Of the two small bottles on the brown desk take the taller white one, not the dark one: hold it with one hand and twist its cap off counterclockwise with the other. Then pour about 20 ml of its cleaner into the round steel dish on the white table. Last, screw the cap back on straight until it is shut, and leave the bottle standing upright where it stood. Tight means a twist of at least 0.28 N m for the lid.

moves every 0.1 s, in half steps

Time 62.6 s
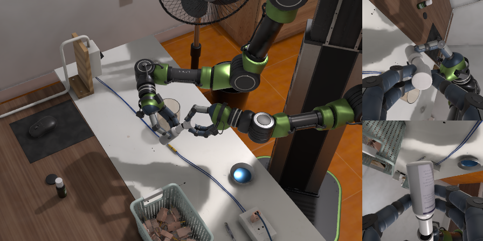C550 R502844523558549435552539576026t500479644i512522646m488522646e564812564 L518828520422559522451421537016t500518644i512483646m488486646e653806524

hold
hold
hold
hold
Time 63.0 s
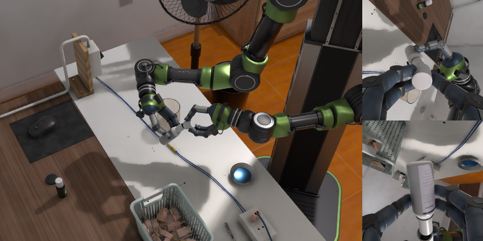C550 R502844522558549435551539576026t500479644i512522646m488522646e564812564 L518828520422559522451421537016t500518644i512483646m488486646e653806524

hold
hold
hold
hold
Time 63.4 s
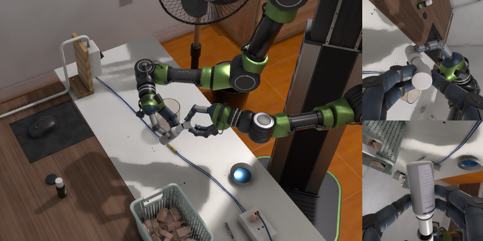C550 R502844522558549435551539576026t500479644i512522646m488522646e564812564 L518828520422559522451421537016t500518644i512483646m488486646e653806524

hold
hold
hold
hold
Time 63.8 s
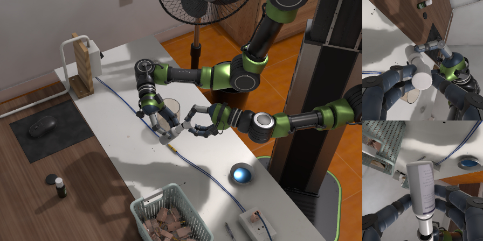C550 R502844522558549435551539576026t500479644i512522646m488522646e564812564 L518828520422559522451421537016t500518644i512483646m488486646e653806524

hold
hold
hold
hold
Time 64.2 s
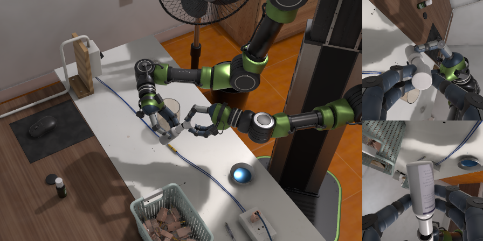C550 R502844522558549435551539576026t500479644i512522646m488522646e564812564 L518828520422559522451421537016t500518644i512483646m488486646e653806524

hold
hold
hold
hold
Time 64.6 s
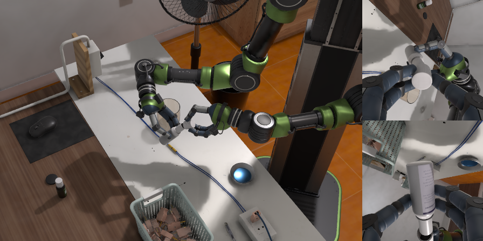C550 R502844522558549435551539576026t500479644i512522646m488522646e564812564 L518828520422559522451421537016t500518644i512483646m488486646e653806524

hold
hold
hold
hold
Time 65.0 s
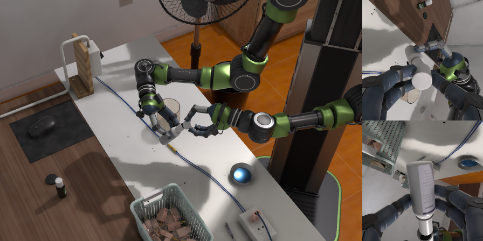C550 R502844522558549435551539576026t500479644i512522646m488522646e564812564 L518828520422559522451421537016t500518644i512483646m488486646e653806524

hold
hold
hold
hold
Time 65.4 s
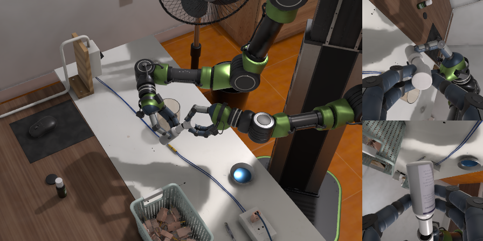C550 R502844522558549435551539576026t500479644i512522646m488522646e564812564 L518828520422559522451421537016t500518644i512483646m488486646e653806524

hold
hold
hold
hold
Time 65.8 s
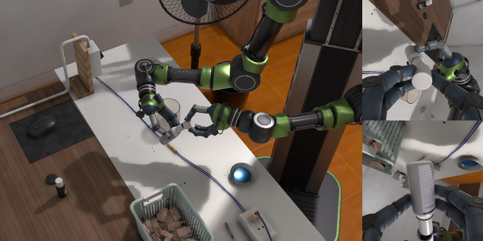C550 R502844522558549435551539576026t500479644i512522646m488522646e564812564 L518828520422559522451421537016t500518644i512483646m488486646e653806524

hold
hold
hold
hold
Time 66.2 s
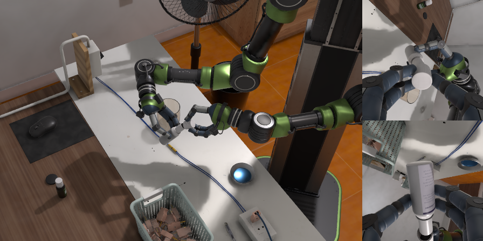C550 R502844522558549435551539576026t500479644i512522646m488522646e564812564 L518828520422559522451421537016t500518644i512483646m488486646e653806524

hold
hold
hold
hold
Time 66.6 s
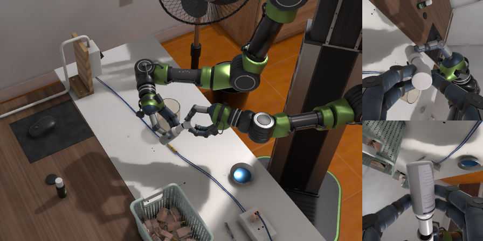C550 R502844522558549435551539576026t500479644i512522646m488522646e564812564 L518828520422559522451421537016t500518644i512483646m488486646e653806524

hold
hold
hold
hold
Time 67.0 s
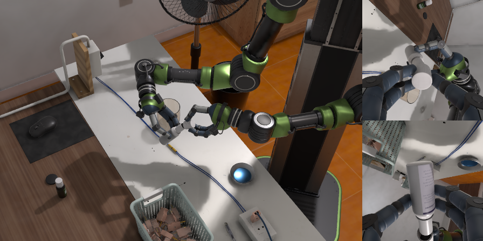C550 R502844522558549435551539576026t500479644i512522646m488522646e564812564 L518828520422559522451421537016t500518644i512483646m488486646e653806524

hold
hold
hold
hold
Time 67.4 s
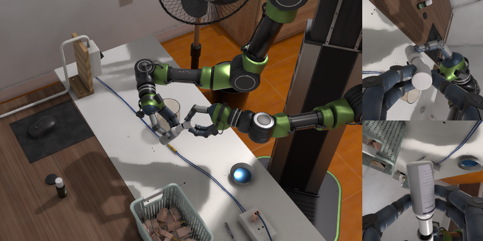C550 R502844522558549435551539576026t500479644i512522646m488522646e564812564 L518828520422559522451421537016t500518644i512483646m488486646e653806524

hold
hold
hold
hold
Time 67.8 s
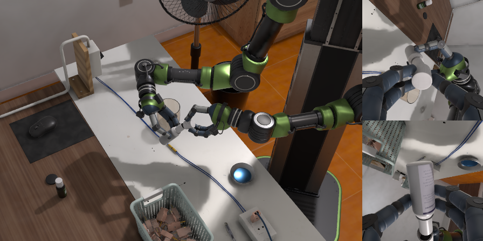C550 R502844522558549435551539576026t500479644i512522646m488522646e564812564 L518828520422559522451421537016t500518644i512483646m488486646e653806524

hold
hold
hold
hold
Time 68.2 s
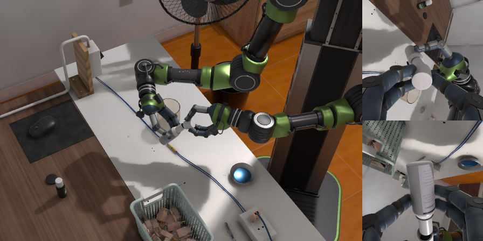C550 R502844522558549435551539576026t500479644i512522646m488522646e564812564 L518828520422559522451421537016t500518644i512483646m488486646e653806524

hold
hold
hold
hold
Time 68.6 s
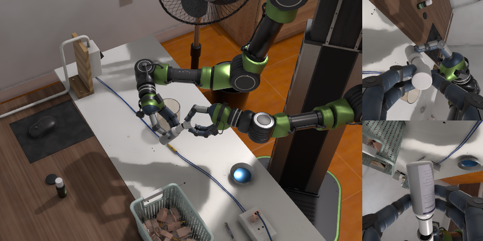C550 R502844522558549435551539576026t500479644i512522646m488522646e564812564 L518828520422559522451421537016t500518644i512483646m488486646e653806524

hold
hold
hold
hold
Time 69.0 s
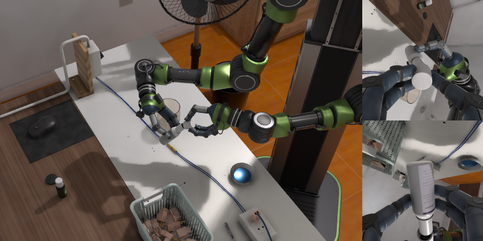C550 R502844522558549435551539576026t500479644i512522646m488522646e564812564 L518828520422559522451421537016t500518644i512483646m488486646e653806524

hold
hold
hold
hold
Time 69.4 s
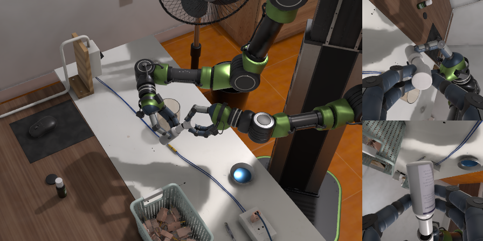C550 R502844522558549435551539576026t500479644i512522646m488522646e564812564 L518828520422559522451421537016t500518644i512483646m488486646e653806524

hold
hold
hold
hold
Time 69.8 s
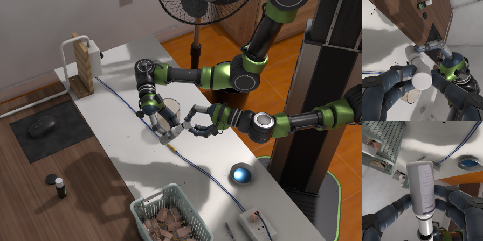C550 R502844522558549435551539576026t500479644i512522646m488522646e564812564 L518828520422559522451421537016t500518644i512483646m488486646e653806524

hold
hold
hold
hold
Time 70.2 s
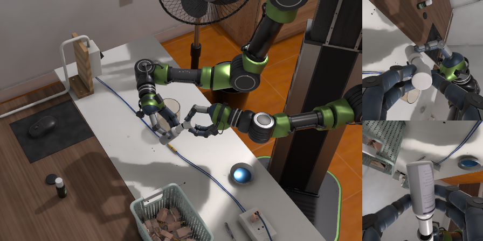C550 R502844522558549435551539576026t500479644i512522646m488522646e564812564 L518828520422559522451421537016t500518644i512483646m488486646e653806524

hold
hold
hold
hold
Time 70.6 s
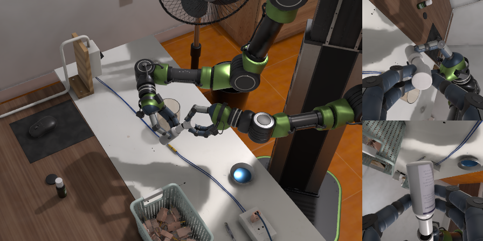C550 R502844522558549435551539576026t500479644i512522646m488522646e564812564 L518828520422559522451421537016t500518644i512483646m488486646e653806524

hold
hold
hold
hold
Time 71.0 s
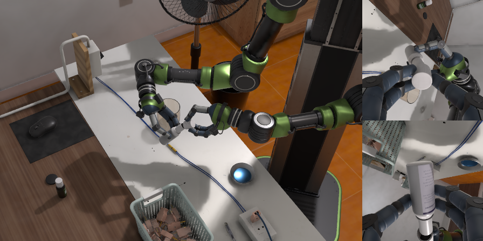C550 R502844522558549435551539576026t500479644i512522646m488522646e564812564 L518828520422559522451421537016t500518644i512483646m488486646e653806524

hold
hold
hold
hold
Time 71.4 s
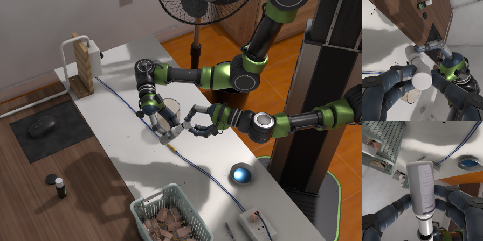C550 R502844522558549435551539576026t500479644i512522646m488522646e564812564 L518828520422559522451421537016t500518644i512483646m488486646e653806524

hold
hold
hold
hold
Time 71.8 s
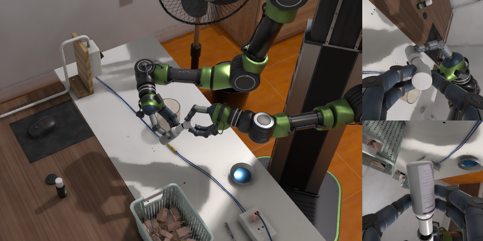C550 R502844522558549435551539576026t500479644i512522646m488522646e564812564 L518828520422559522451421537016t500518644i512483646m488486646e653806524

hold
hold
hold
hold
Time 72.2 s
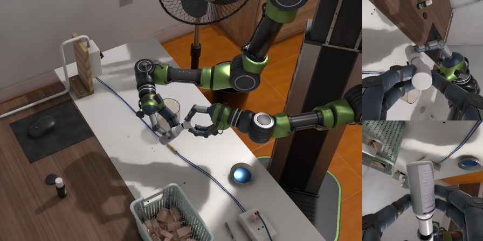C550 R502844522558549435551539576026t500479644i512522646m488522646e564812564 L518828520422559522451421537016t500518644i512483646m488486646e653806524

hold
hold
hold
hold
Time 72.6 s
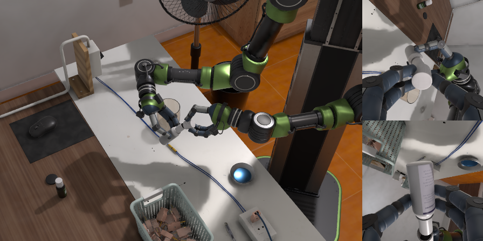C550 R502844522558549435551539576026t500479644i512522646m488522646e564812564 L518828520422559522451421537016t500518644i512483646m488486646e653806524

hold
hold
L502502501
L501506504502500500500
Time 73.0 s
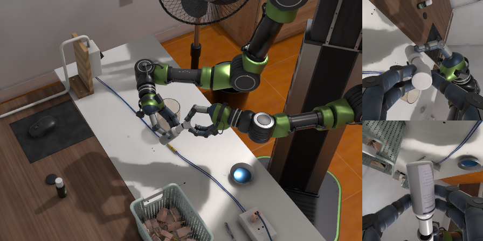C550 R502844522558549435551539576026t500479644i512522646m488522646e564812564 L518828520422559522451421537016t500518644i512483646m488486646e653806524

L497510505
L495512503
L493510504
L495506503
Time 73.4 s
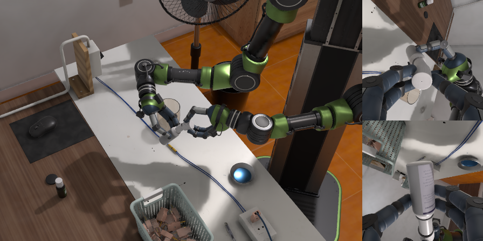C550 R502844522558549435551539576026t500479644i512522646m488522646e564812564 L517830520422559523451421537016t500518644i512483646m488486646e652805524

L493500506
L496496507
L494494510
L494494512498500499500
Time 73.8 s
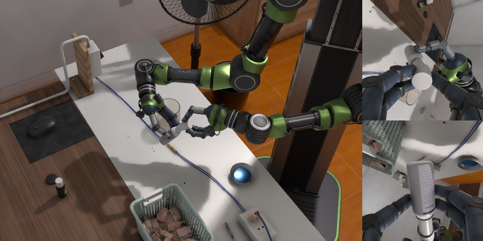C550 R502844522558549435551539576026t500479644i512522646m488522646e564812564 L516830521422559523451421536016t500518644i512483646m488486646e651805524

L494494512494496491500
L494494512488492482500
L494494510482488475500t500481492i500520491
L494496508479486472500t500478490i500522490m500514495
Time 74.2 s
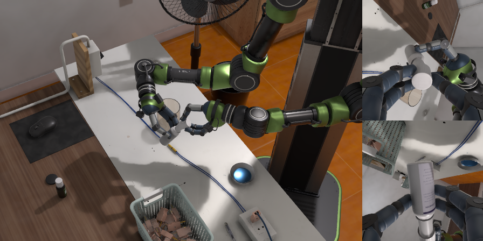C550 R502844523558549435551539576026t500479644i512522646m488522646e564812564 L514830522427566517444427539016t500518644i512483646m488486646e650804525

L493498506479484472500t500475488i500524489m500516494
L495502503482484475500t500474487i500525488m500517493
L494504501488488482500
L496508499
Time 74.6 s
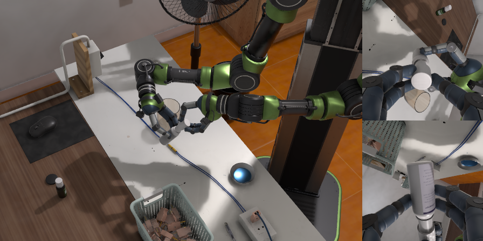C550 R502844523558549435551539576026t500479644i512522646m488522646e564812564 L513830522436576505431440540016t500518644i512483646m488486646e647803527

Lt500477489i500524489m500515493
Lt500483493i500519492m500511496
hold
hold
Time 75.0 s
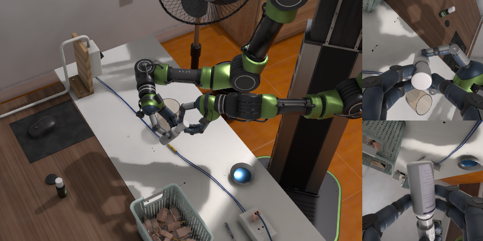C550 R502844522558549435551539576026t500479644i512522646m488522646e564812564 L513831522437578503430442540016t500518644i512483646m488486646e646802527

hold
hold
hold
hold
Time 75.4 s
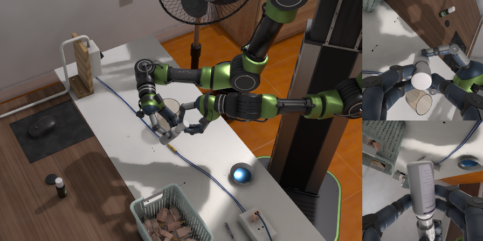C550 R502844522558549435551539576026t500479644i512522646m488522646e564812564 L513831522437578503430442540016t500518644i512483646m488486646e646802527

hold
hold
hold
hold
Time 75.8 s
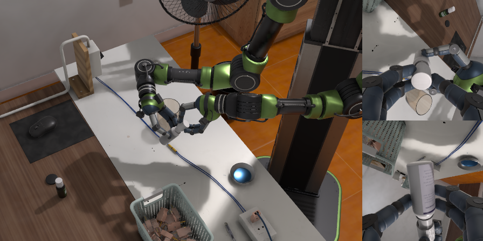C550 R502844522558549435551539576026t500479644i512522646m488522646e564812564 L513831522437578503430442540016t500518644i512483646m488486646e646802527

hold
hold
hold
hold
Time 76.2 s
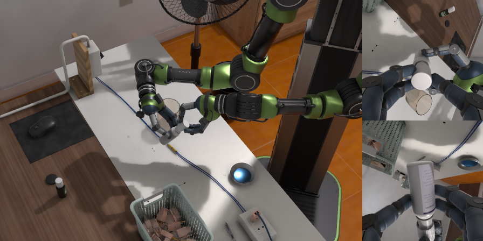C550 R502844522558549435551539576026t500479644i512522646m488522646e564812564 L513831522437578503430442540016t500518644i512483646m488486646e646802527

hold
hold
hold
hold
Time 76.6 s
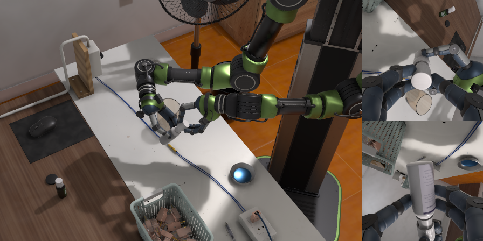C550 R502844522558549435551539576026t500479644i512522646m488522646e564812564 L513831522437578503430442540016t500518644i512483646m488486646e646802527

hold
hold
hold
hold
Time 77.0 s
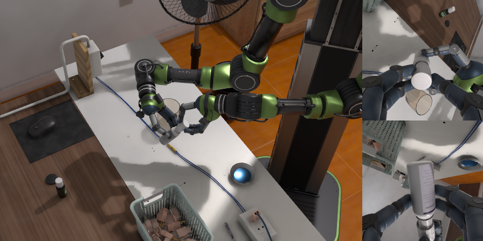C550 R502844522558549435551539576026t500479644i512522646m488522646e564812564 L513831522437578503430442540016t500518644i512483646m488486646e646802527

hold
hold
hold
hold
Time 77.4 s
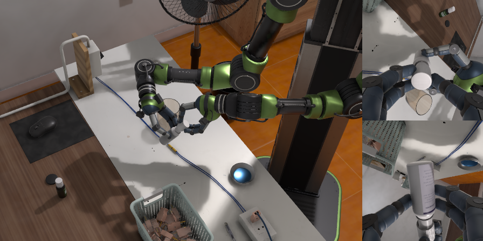C550 R502844522558549435551539576026t500479644i512522646m488522646e564812564 L513831522437578503430442540016t500518644i512483646m488486646e646802527

Rt500526489i500477491
hold
hold
hold
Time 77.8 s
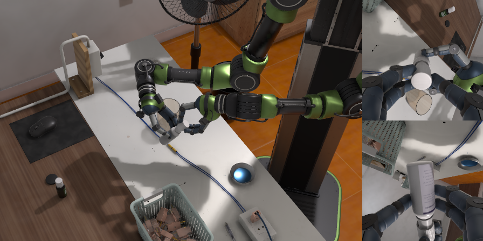C550 R502844522558549435551539576026t500479644i512522646m488522646e564812564 L513831522437578503430442540016t500518644i512483646m488486646e646802527

hold
hold
hold
hold
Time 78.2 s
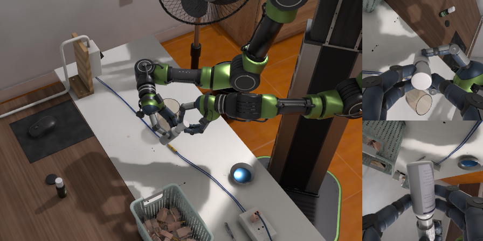C550 R502844522558549435551539576026t500479644i512522646m488522646e564812564 L513831522437578503430442540016t500518644i512483646m488486646e646802527

hold
hold
hold
hold
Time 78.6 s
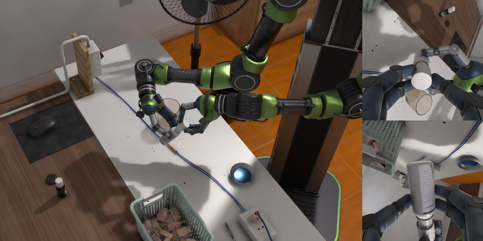C550 R502844522558549435551539576026t500479644i512522646m488522646e564812564 L513831522437578503430442540016t500518644i512483646m488486646e646802527

hold
hold
hold
hold
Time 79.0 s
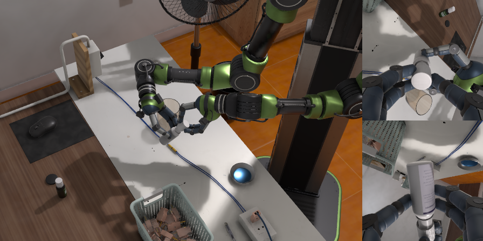C550 R502844522558549435551539576026t500479644i512522646m488522646e564812564 L513831522437578503430442540016t500518644i512483646m488486646e646802527

hold
hold
hold
hold
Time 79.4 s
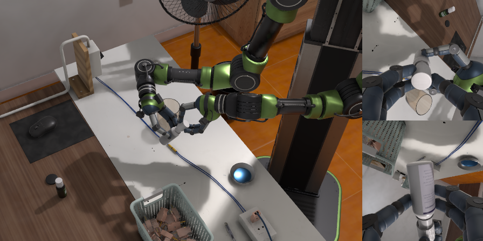C550 R502844522558549435551539576026t500479644i512522646m488522646e564812564 L513831522437578503430442540016t500518644i512483646m488486646e646802527

hold
hold
hold
hold
